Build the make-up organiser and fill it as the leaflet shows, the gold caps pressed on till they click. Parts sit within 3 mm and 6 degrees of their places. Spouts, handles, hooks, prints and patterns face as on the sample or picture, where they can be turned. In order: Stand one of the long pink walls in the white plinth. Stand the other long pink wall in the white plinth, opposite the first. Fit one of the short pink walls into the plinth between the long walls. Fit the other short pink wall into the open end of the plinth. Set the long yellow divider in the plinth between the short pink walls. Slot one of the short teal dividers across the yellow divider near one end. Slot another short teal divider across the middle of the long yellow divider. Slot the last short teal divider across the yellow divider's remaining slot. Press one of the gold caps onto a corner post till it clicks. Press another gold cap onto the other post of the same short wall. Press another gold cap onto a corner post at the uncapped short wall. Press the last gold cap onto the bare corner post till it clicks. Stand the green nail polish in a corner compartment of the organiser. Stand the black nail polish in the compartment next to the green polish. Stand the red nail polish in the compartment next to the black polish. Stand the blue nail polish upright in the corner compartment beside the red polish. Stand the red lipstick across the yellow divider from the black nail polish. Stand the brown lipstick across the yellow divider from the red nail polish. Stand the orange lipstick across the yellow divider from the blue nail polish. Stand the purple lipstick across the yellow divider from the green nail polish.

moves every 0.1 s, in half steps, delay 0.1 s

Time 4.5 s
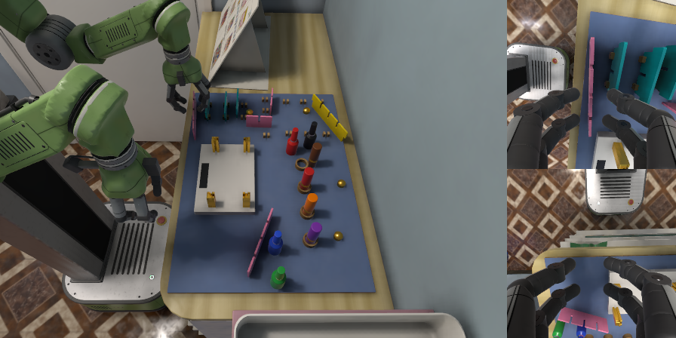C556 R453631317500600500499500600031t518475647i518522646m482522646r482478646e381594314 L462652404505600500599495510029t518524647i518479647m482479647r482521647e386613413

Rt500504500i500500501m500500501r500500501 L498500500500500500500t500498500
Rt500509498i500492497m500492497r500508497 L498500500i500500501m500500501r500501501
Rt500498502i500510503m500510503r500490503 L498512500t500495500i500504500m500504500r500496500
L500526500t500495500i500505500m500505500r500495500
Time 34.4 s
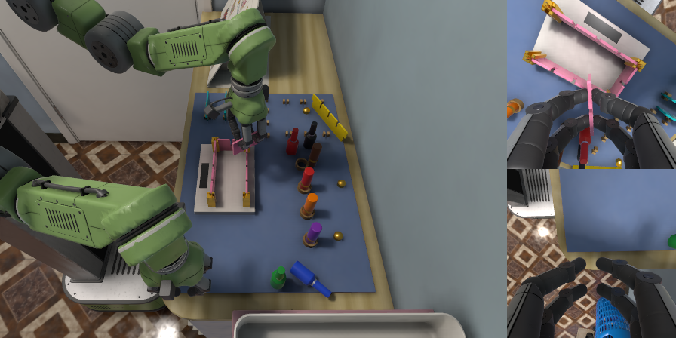C556 R474643284500600500600500502011t518486647i518513646m482514646r482486646e404599309 L499638361500600501455499589000t519504646i518491645m482494646r482507645e433598392

L465498400498550500500
L469502415498542500500
L475506435498532500500
L485510462498520500500
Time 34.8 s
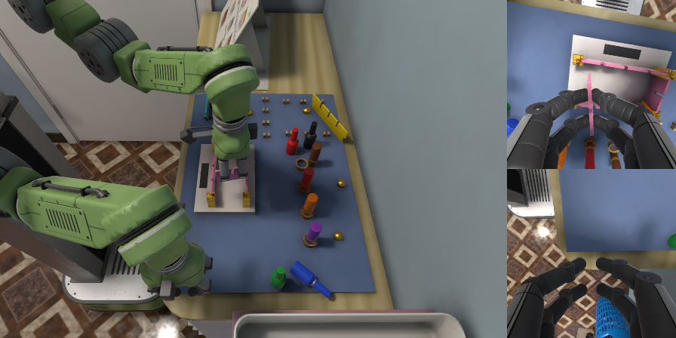C556 R474643284500600500600500502011t518486647i518513646m482514646r482486646e404599309 L493639340499600501489499599000t519504646i518491645m482494646r482507645e432596382

L492514485498510498500
L496510499
L498504502
hold
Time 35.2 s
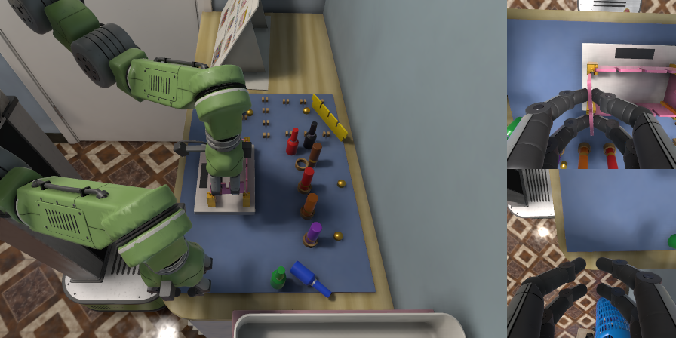C556 R474643284500600500600500502011t518486647i518513646m482514646r482486646e403599309 L491642334499600500499500600000t519504646i518491645m482494646r482507645e431596379

hold
hold
hold
L499498504
hold
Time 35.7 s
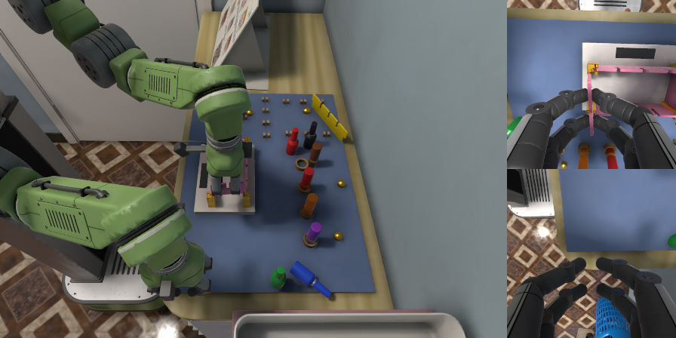C556 R474643284500600500600500502011t518486647i518513646m482514646r482486646e404599309 L491642334499600500499500600000t519504646i518491645m482494646r482507645e431596380

hold
hold
L496502503500508500500
L496506503500516500500
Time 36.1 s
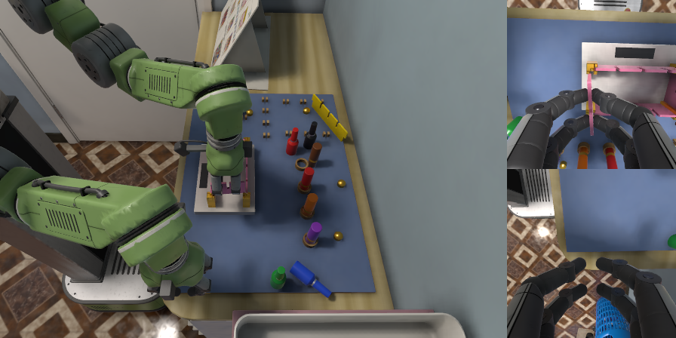C556 R474643284500600500600500502011t518486647i518513646m482514646r482486646e404599309 L491642334499600500501500600000t519504646i518491645m482494646r482507645e431597380

L496510503500514500500
L496512503
L496512503
L498510502
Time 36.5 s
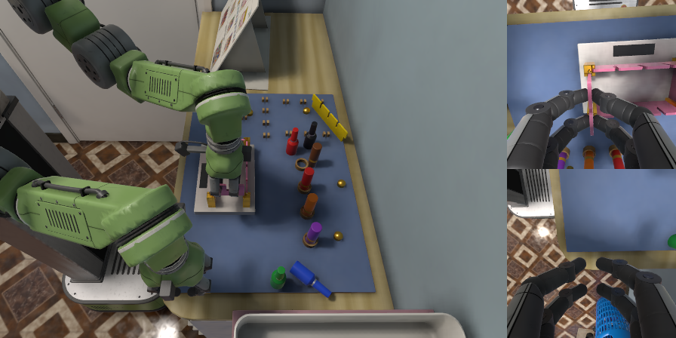C556 R474643284500600500600500502011t518486647i518513646m482514646r482486646e404599309 L491644334499600500507500600000t519504646i518491645m482494646r482507645e431598380

hold
L498500502
hold
hold
L496514503
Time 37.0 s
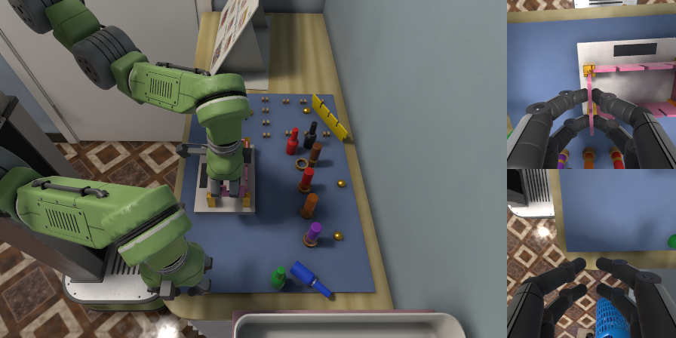C556 R474643284500600500600500502011t518486647i518513646m482514646r482486646e404599309 L491645335499600500507500600000t519504646i518491645m482494646r482507645e431598380

L496530503
L498540502
L498538502
L498530502
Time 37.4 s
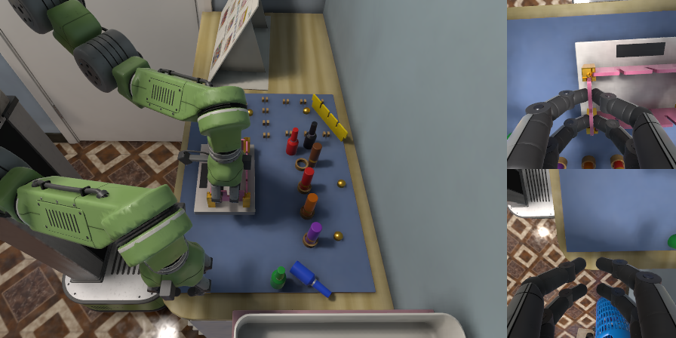C556 R474643284500600500600500502011t518486647i518513646m482514646r482486646e404599309 L491653335499600500507500600000t519504646i518491645m482494646r482507645e430601380

L498518502
L498508502
hold
hold
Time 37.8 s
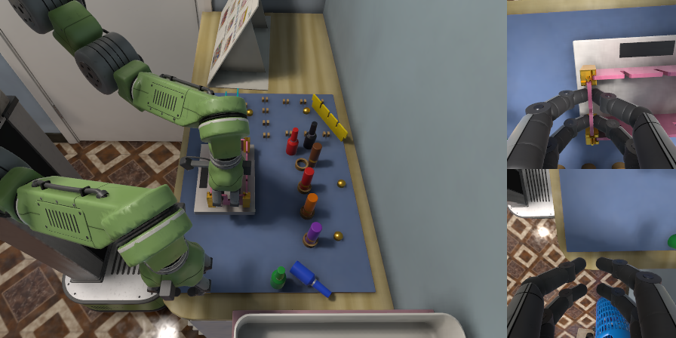C556 R474643284500600500600500502011t518486647i518513646m482514646r482486646e403599309 L491656335499600500507500600000t519504646i518491645m482494646r482507645e430602381

Lt500479487i500530482m500531480r500470481
Lt500492496i500511495m500512495r500489495
Lt500501500i500499500m500499500r500501500
Lt500501500
Lt500501500i500499500m500499500r500501500
Lt500502500i500499500m500499500r500501500
L496490503t500507500i500495500m500494500r500505500
L498474502t500514500i500487500m500487500r500513500
L503444508500502498500r500511500
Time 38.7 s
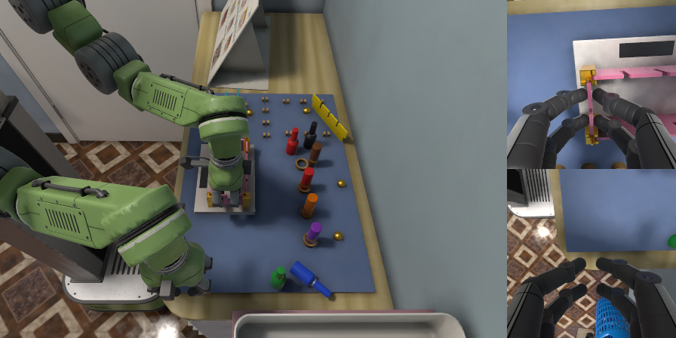C556 R474643284500600500600500502011t518486647i518513646m482514646r482486646e404599309 L491654335499600500507500600010t519511646i518486646m482488646r482512646e430601381

L511424519500506498500t500507500i500494500m500493500r500507500
L527432539501514496500i500500501
L544454559503522496500r500500501
L556476575505528493500
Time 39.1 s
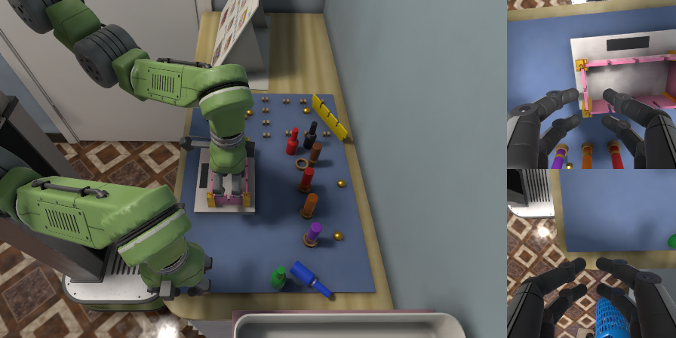C556 R474643284500600500600500502011t518486647i518513646m482514646r482486646e404599309 L495641340502600501514499599027t519521646i518478646m482479646r482521646e433596383

L564490584507530491500
L566498588507530491500
L566498586507530491500
L566498586509532491500
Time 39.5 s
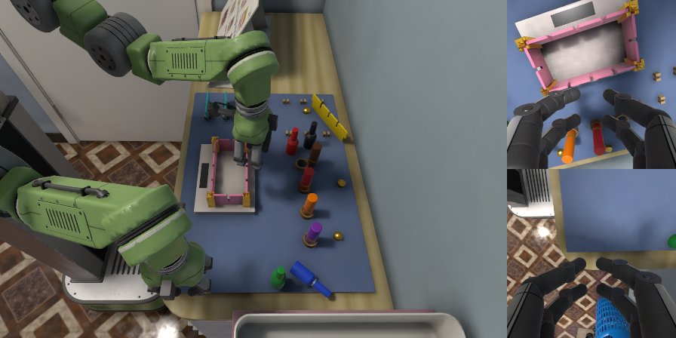C556 R474643284500600500600500502011t518486647i518513646m482514646r482486646e404599309 L509639357507600504535494594027t519521646i518479647m482479646r482521647e438595389

L564498586509532491500
L566498586509530491500
L566498586509530493500
L566498586511530492500
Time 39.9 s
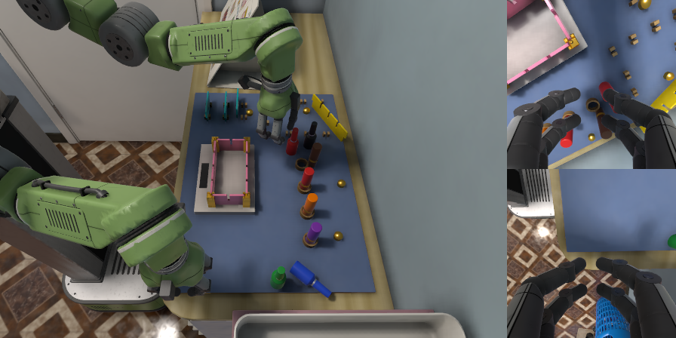C556 R474643284500600500600500502011t518486647i518513646m482514646r482486646e403599309 L524639375514599507555486583027t519521646i518479647m482479646r482521647e444592395

L566498586511532490500
L564500586511532492500
L564502586513530492500
L564518584513530492500
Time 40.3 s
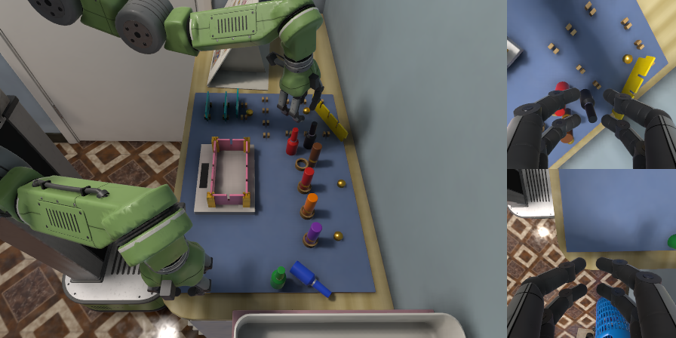C556 R474643284500600500600500502011t518486647i518513646m482514646r482486646e403599309 L537640391520598510570479568026t519521646i518479647m482479646r482521647e449590400

L563536582513530492500
L556550573511528494500
L546556560509522495500
L530544540505514495500
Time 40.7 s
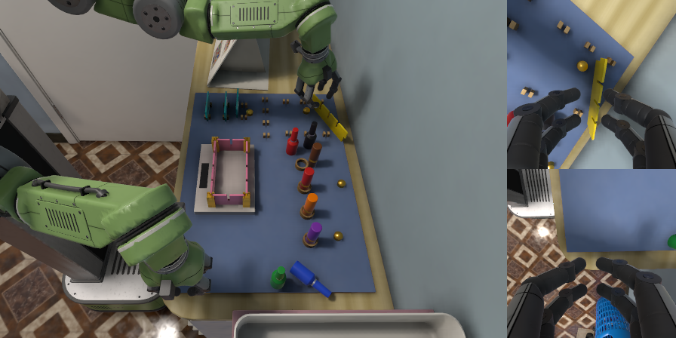C556 R474643284500600500600500502011t518486647i518513646m482514646r482486646e403599309 L552648410526595514583470548026t519521646i518479647m482479646r482521647e459584408

L513526519503508496500
L501508506
hold
hold
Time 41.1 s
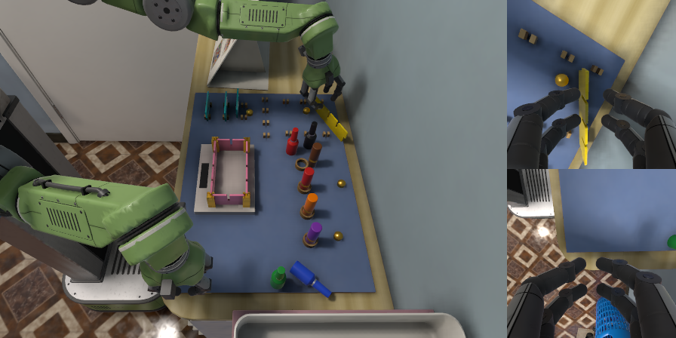C556 R474643284500600500600500502011t518486647i518513646m482514646r482486646e403599309 L555653414529595515585468542026t519521646i518479647m482479646r482521647e460583409

hold
L498500500
hold
L498506500t500496501i500505500m500504501r500494500
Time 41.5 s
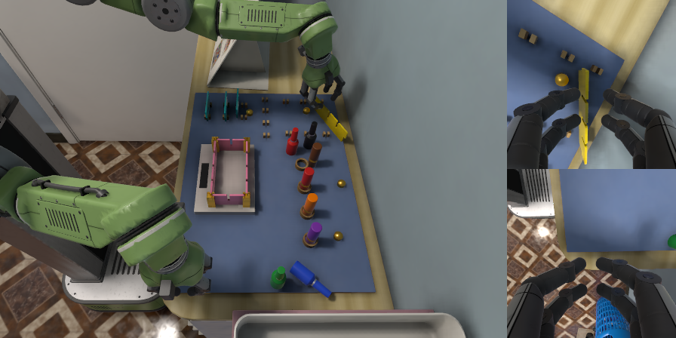C556 R474643284500600500600500502011t518486647i518513646m482514646r482486646e403599309 L555653414529595515584467543026t519521646i518479647m482479646r482521647e460583409

L498516500
L498526498t500495500i500505500m500505500r500494500
L496526499t500494500i500505500m500506500r500494500
L496520501t500494500i500505500m500506500r500494500
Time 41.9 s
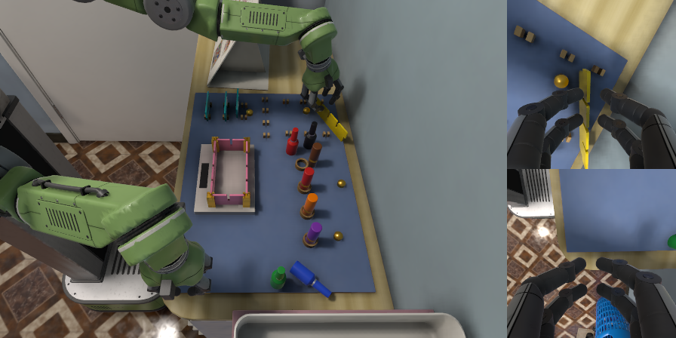C556 R474643284500600500600500502011t518486647i518513646m482514646r482486646e403599309 L555657414529595515584468543018t519517647i518483647m482483647r482516647e461582409

L496510503t500494500i500505500m500506500r500494500
L496504503t500494500i500506500m500506500r500494500
L496500501t500494500i500505500m500506500r500494500
Lt500497500i500506500m500501500
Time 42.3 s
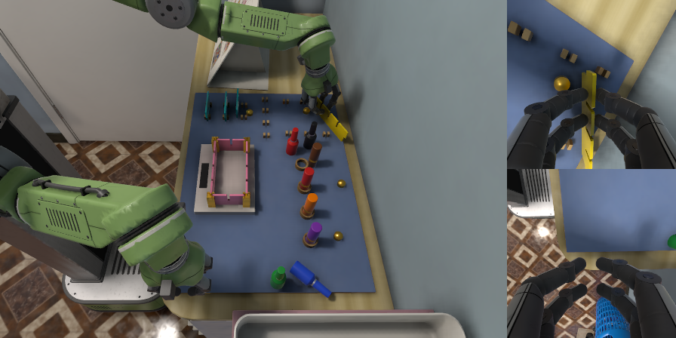C556 R474643284500600500600500502011t518486647i518513646m482514646r482486646e403599309 L555660414529595515584467543004t519509647i518489647m482489647r482509647e462581409

Lt500493497i500509496m500511495r500490495
Lt500482489i500525485m500527484r500474484
Lt500473482i500538473m500540472r500462472
Lt500472481i500540469m500542468r500461470
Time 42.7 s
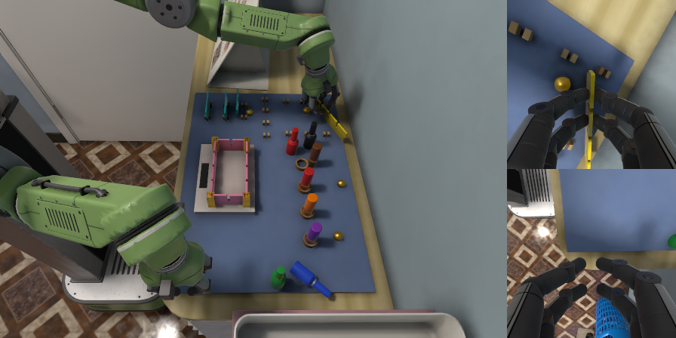C556 R474643284500600500600500502011t518486647i518513646m482514646r482486646e403599309 L555660414529595515584468543000t519506646i518491646m482491647r482505646e462581409

Li500540470r500462471
Lm500541469
hold
Lt500474483
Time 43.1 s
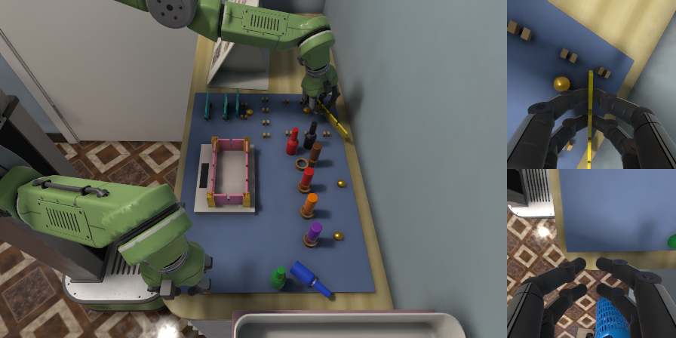C556 R474643284500600500600500502011t518486647i518513646m482514646r482486646e403599309 L555660414529595515584467543000t519505645i518492646m482492646r482505646e462581409

L494496499
hold
L494496501
hold
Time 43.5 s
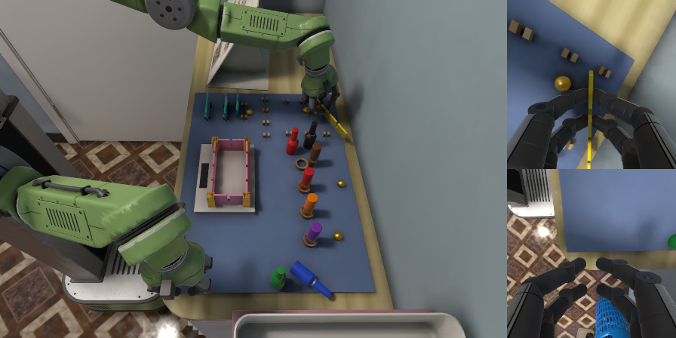C556 R474643284500600500600500502011t518486647i518513646m482514646r482486646e403599309 L555660414529595515584467543000t519505645i518492646m482492646r482505646e462582409

hold
L496488501
L494476499
L492450497500502500500
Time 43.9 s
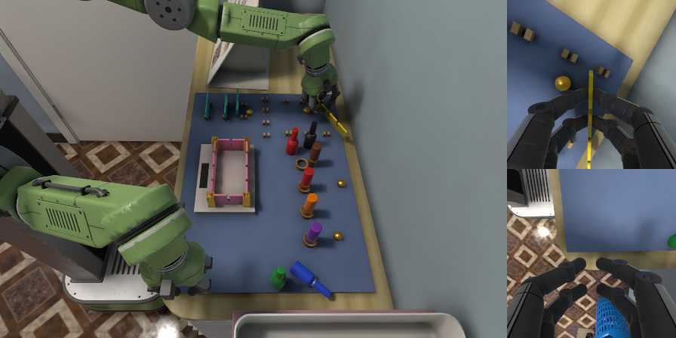C556 R474643284500600500600500502011t518486647i518513646m482514646r482486646e403599309 L555658414529595515584467543000t519505645i518492646m482492646r482505646e461583409

L483428492500504502500
L467412478499506504500
L449410464499508508500
L433418452499512510500
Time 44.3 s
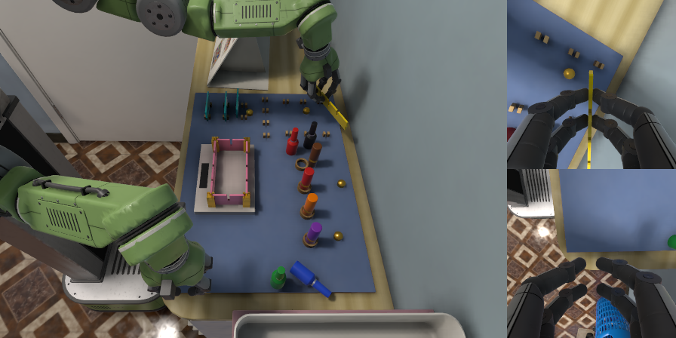C556 R474643284500600500600500502011t518486647i518513646m482514646r482486646e403599309 L549641410527595513587470539000t519505645i518492646m482492646r482505646e455586407

L424436441500516512500
L419464438500516514500
L419484438498516516500
L417496438498516516500
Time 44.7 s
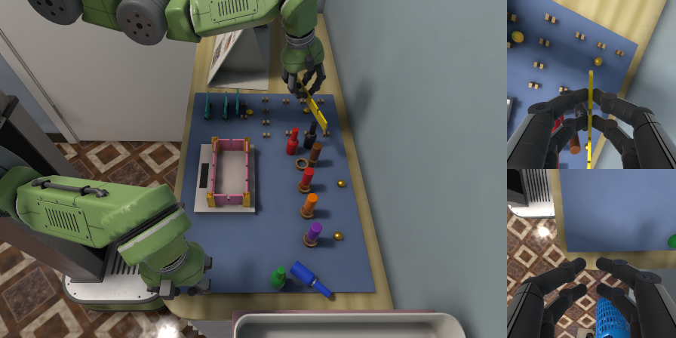C556 R474643284500600500600500502011t518486647i518513646m482514646r482486646e403599309 L535633398522597511592476531000t519505645i518492646m482492646r482505646e448588404

L417498438498516514500i500540469r500462472
L417500438498516514500
L417500438496516515500
L417500438496516515500
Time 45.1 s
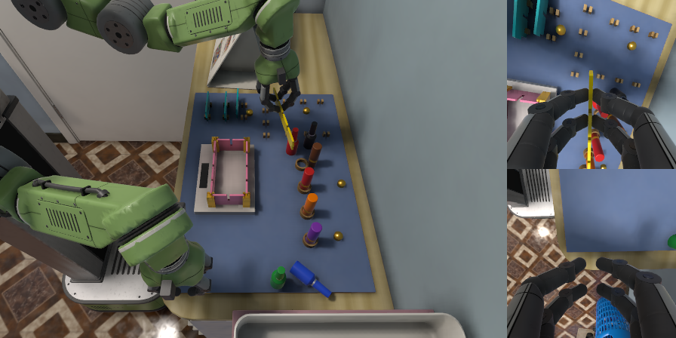C556 R474643284500600500600500502011t518486647i518513646m482514646r482486646e403599309 L516632384512599507597487519000t519505645i518492646m482492646r482505646e436592399

L417502438496516513500
L419510440496516513500
L422522442496516513500
L431536449496514513500
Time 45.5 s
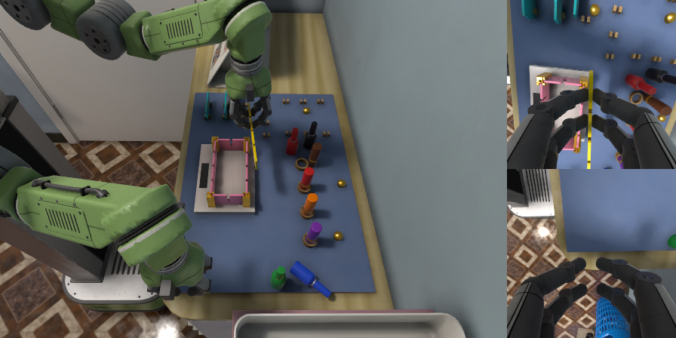C556 R474643284500600500600500502011t518486647i518513646m482514646r482486646e404599309 L501634373506600503599494509000t519505645i518492646m482492646r482505646e429593397

L444546461497512510500
L465538476497508506500
L480522488
L492508497
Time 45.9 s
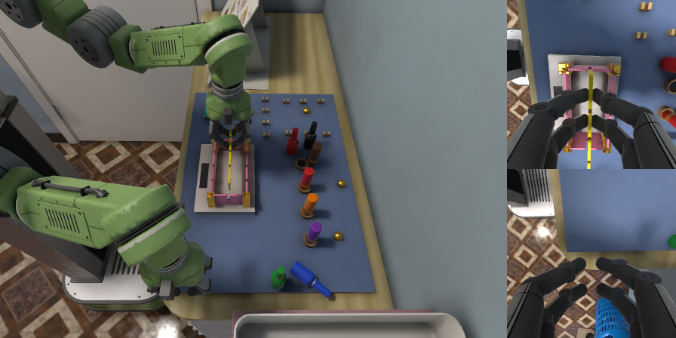C556 R474643284500600500600500502011t518486647i518513646m482514646r482486646e404599309 L491642365500600501600500501000t519505645i518492646m482492646r482505646e423598396

hold
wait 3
L500500502
hold
hold
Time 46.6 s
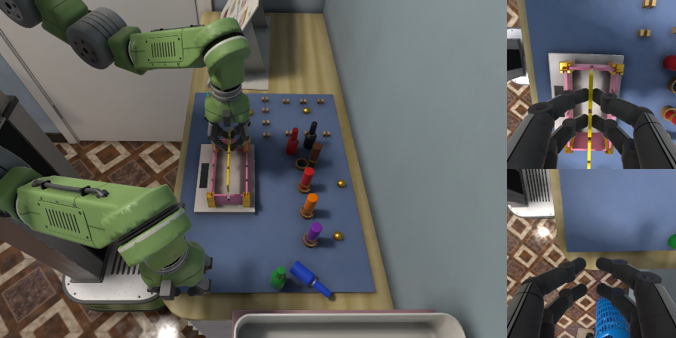C556 R474643284500600500600500502011t518486647i518513646m482514646r482486646e404599309 L491643365500600501600500502000t519505645i518492646m482492646r482505646e423598396

Lt500475484r500463473
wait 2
L498504502
L496510503500502498500
L496516503
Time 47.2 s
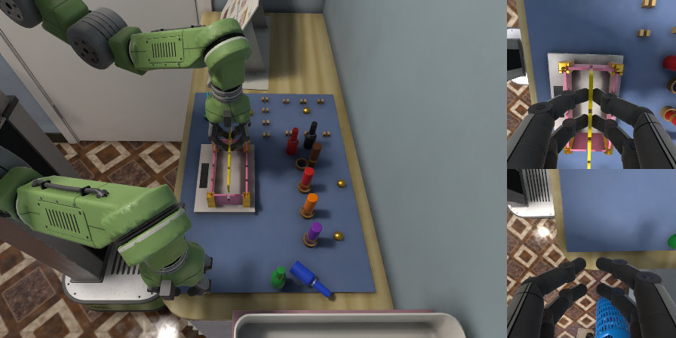C556 R474643284500600500600500502011t518486647i518513646m482514646r482486646e404599309 L491643365500600501600500502000t519505645i518492646m482492646r482505646e423598396

L496520503i500541468m500541468
L498522502
L498522502
L498524502
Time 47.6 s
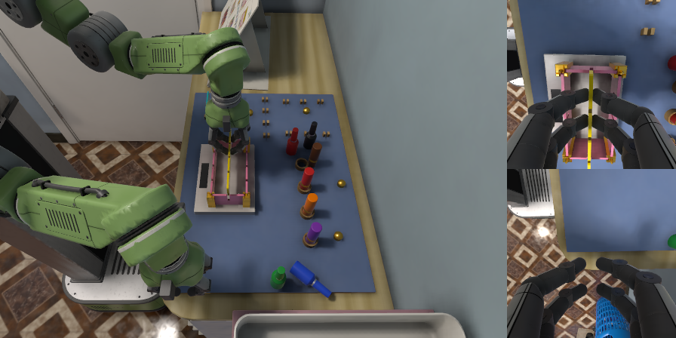C556 R474643284500600500600500502011t518486647i518513646m482514646r482486646e404599309 L491648365501600501600499501000t519505645i518492646m482492646r482505646e422601396

L498522500
L498512500
hold
hold
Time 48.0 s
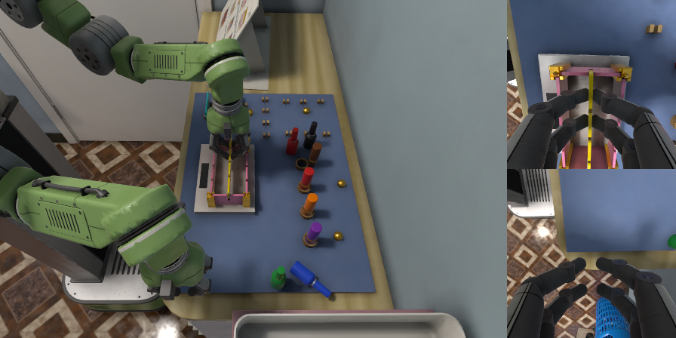C556 R474643284500600500600500502011t518486647i518513646m482514646r482486646e404599309 L491652365501600501600499501000t519505645i518492646m482492646r482505646e422603397

L498510502
L498522502
L498522502
L498514502
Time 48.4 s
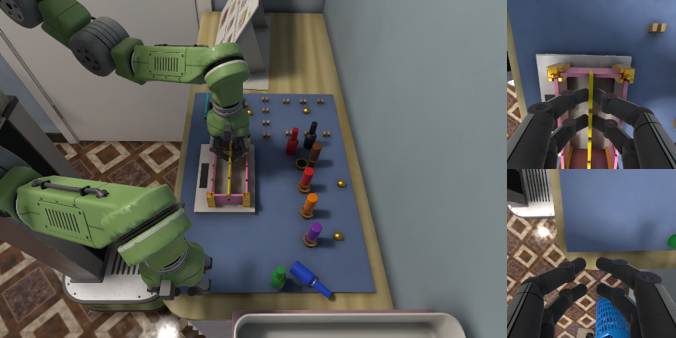C556 R474643284500600500600500502011t518486647i518513646m482514646r482486646e404599309 L491654365501600501600499501000t519505645i518492646m482492646r482505646e421604397

hold
hold
hold
L498500500t500487493i500524487m500524487r500479489
Lt500501500i500501500m500501500r500499500
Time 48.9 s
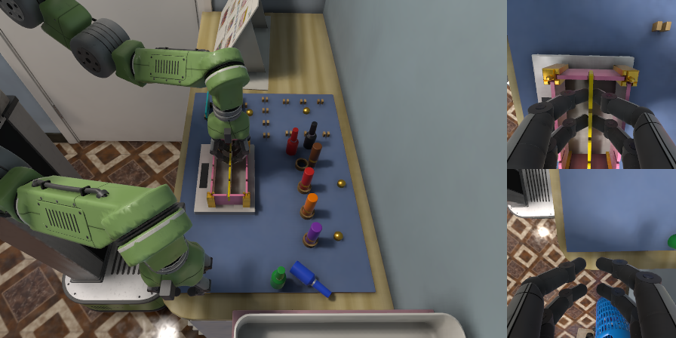C556 R474643284500600500600500502011t518486647i518513646m482514646r482486646e404599309 L491656365501600501600499501000t519505645i518492646m482492646r482505646e421605397

Li500499500m500499500r500501500
Lt500501500i500499500m500499500r500501500
Lt500501499i500499499m500499499r500501499
Lt500502499i500498499m500498499r500502499
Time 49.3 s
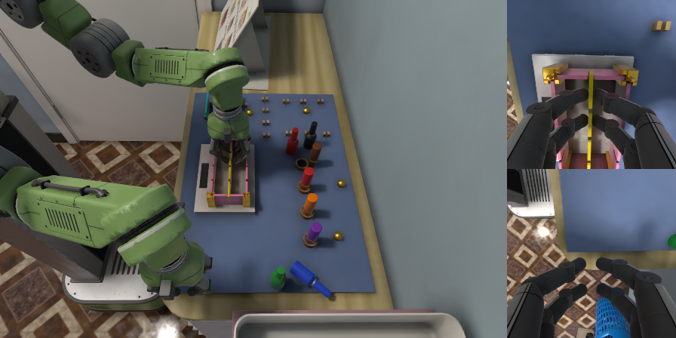C556 R474643284500600500600500502011t518486647i518513646m482514646r482486646e404599309 L491656365501600501600499501002t519508646i518489647m482489647r482508646e421605397

L496496503t500503500i500497500m500497500r500503500
L498488502i500497500m500497500r500503500
L498484502t500502500i500499500m500499500r500503500
L498484502t500502500r500503500
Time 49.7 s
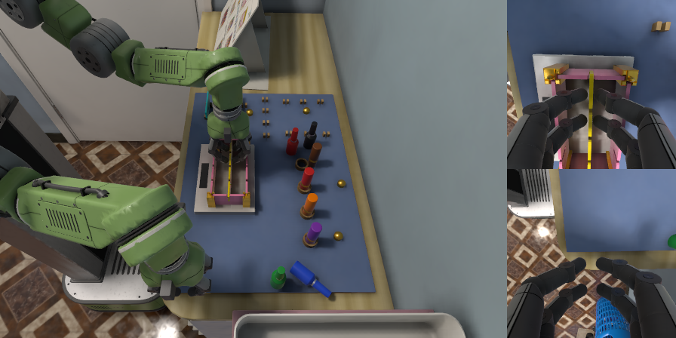C556 R474643284500600500600500502011t518486647i518513646m482514646r482486646e404599309 L491655365501600501600499501008t519511646i518487646m482487646r482511646e421604397

Lt500502501r500502501
hold
Lt500501501r500501501
L498498500
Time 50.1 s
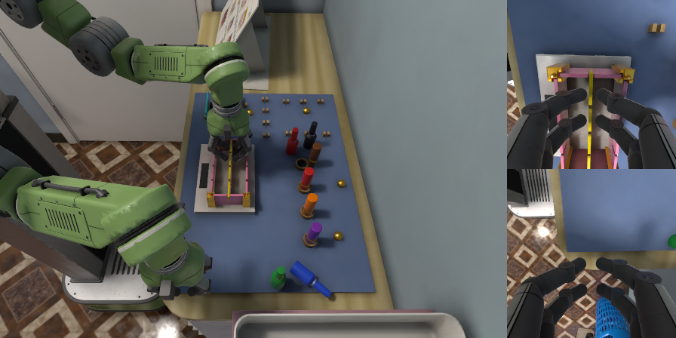C556 R474643284500600500600500502011t518486647i518513646m482514646r482486646e404599309 L491653365501600501600499501010t519513646i518487646m482487646r482513647e421604397

L498496500t500503500i500497500m500497500r500503500
L498486500t500508500i500492500m500492500r500508500
L497476504
L494466513
L487462526
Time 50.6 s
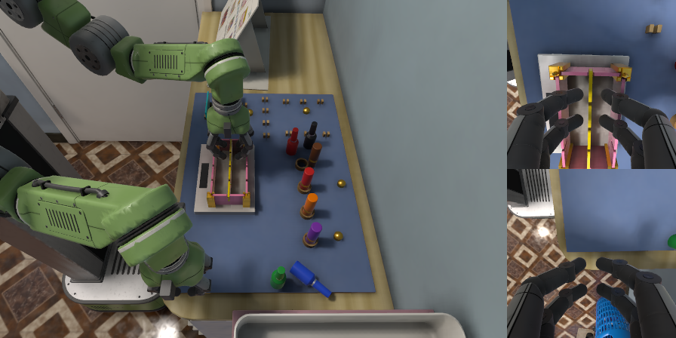C556 R474643284500600500600500502011t518486647i518513646m482514646r482486646e404599309 L491651365501600501600499501023t519520647i518481646m482481646r482519647e422603397

L478472547
L471488568
L465498585
L462500594
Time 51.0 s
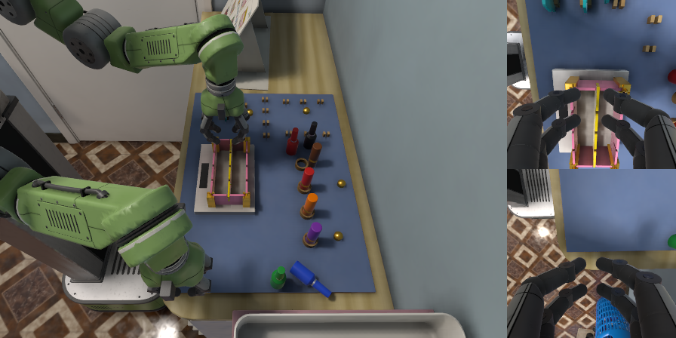C556 R474643284500600500600500502011t518486647i518513646m482514646r482486646e404599309 L487646374501600501600499501026t519521647i518479646m482479646r482521647e417602401

L458500598500500502500
L458500598
L460504596500500502500
L462508594
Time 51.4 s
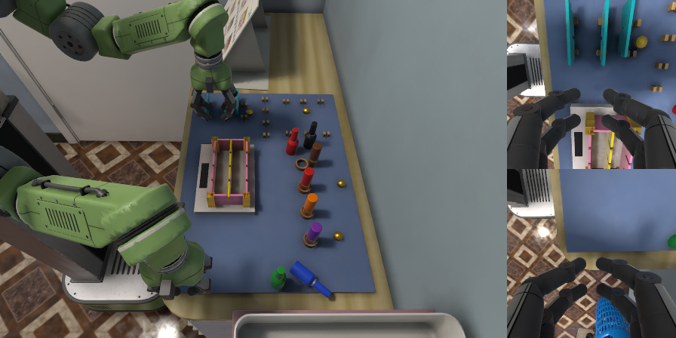C556 R474643284500600500600500502011t518486647i518513646m482514646r482486646e404599309 L478645396501600500600499501026t519521647i518479646m482479646r482521647e403603410

L467522583
L472534566
L481534543
L489522522
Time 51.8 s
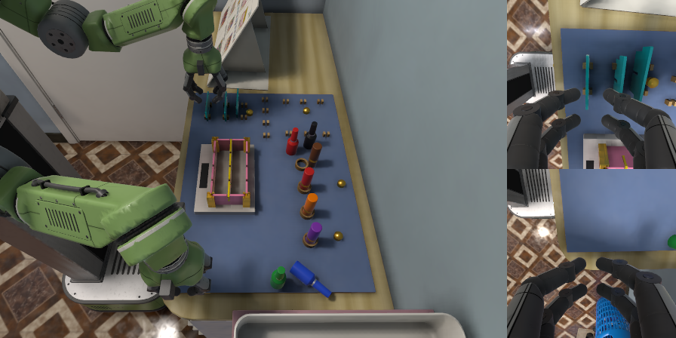C556 R474643284500600500600500502011t518486647i518513646m482514646r482486646e404599309 L472651412500600499600500501026t519521647i518479646m482479646r482521647e396605413

L495510509
hold
hold
hold
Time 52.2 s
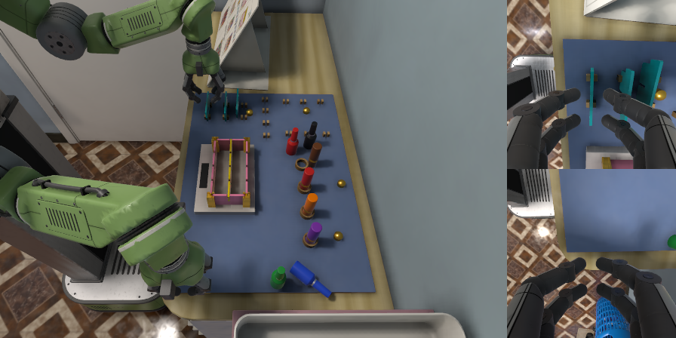C556 R474643284500600500600500502011t518486647i518513646m482514646r482486646e404599309 L471653414500600500600500501026t519521647i518479646m482479646r482521647e395606413

L498512498t500495500i500504500m500504500r500494500
L498526498
L498528500t500495500i500504500m500504500r500494500
L498524500t500495500i500504500m500504500r500494500
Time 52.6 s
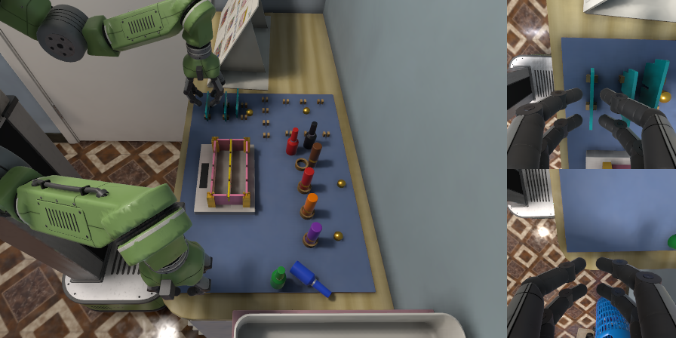C556 R474643284500600500600500502011t518486647i518513646m482514646r482486646e404599309 L471657414500600500600500501018t519516647i518482646m482482646r482516647e395608413

L498516500t500495500i500504500m500504500r500494500
L498508500t500495500i500504500m500504500r500494500
Lt500495500i500504500m500504500r500494499
L498500500t500495500i500504500m500504500r500494499
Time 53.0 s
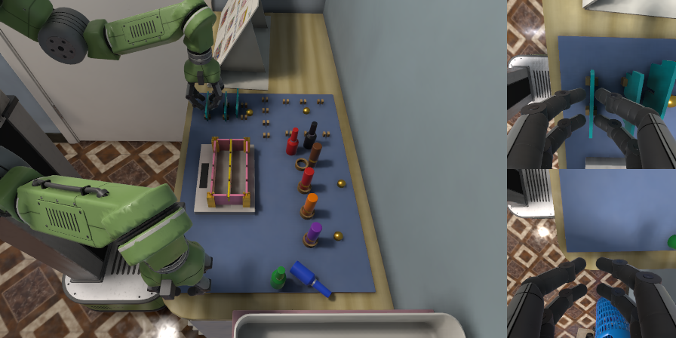C556 R474643284500600500600500502011t518486647i518513646m482514646r482486646e404599309 L471659414500600500600500501007t519510647i518487646m482487646r482509647e395609413

Lt500495500i500504500m500504500r500495500
Lt500496500i500504500m500504500
Lt500495498i500507498m500507498r500493497
Lt500484491i500523488m500523488r500477486
Lt500475483i500536475m500536475r500464473
Lt500472481i500540471m500540471r500461470
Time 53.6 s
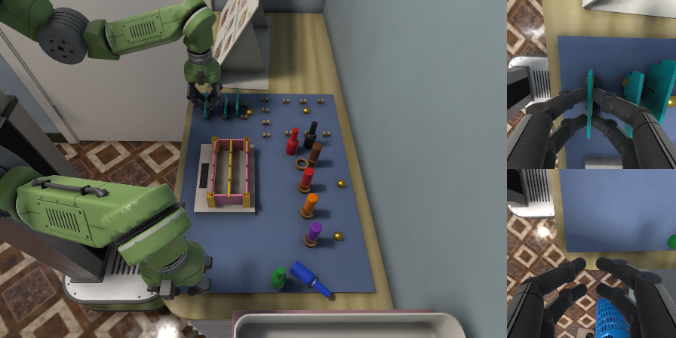C556 R474643284500600500600500502011t518486647i518513646m482514646r482486646e404599309 L471659414500600500600500501000t519505646i518490646m482490646r482505646e395609413

L498496500t500474482i500539472m500539472r500462471
L498486500
L498470498500498500500
L501440492500490500500
